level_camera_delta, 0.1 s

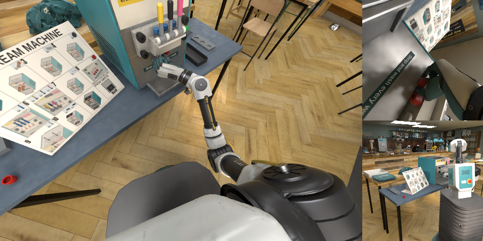R -76 347 488, -44 -27 86, -89 0 -46, 13, tips 17 27 123, 15 65 125, 7 45 63, -10 43 56, -22 42 51. Base. Head -20 52. Camera 1245, 6 89 45, 100 -7 0

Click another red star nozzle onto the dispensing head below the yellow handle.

R502499496500500500487t499509498i502489497m500500500r500500500l500500500 B500500500
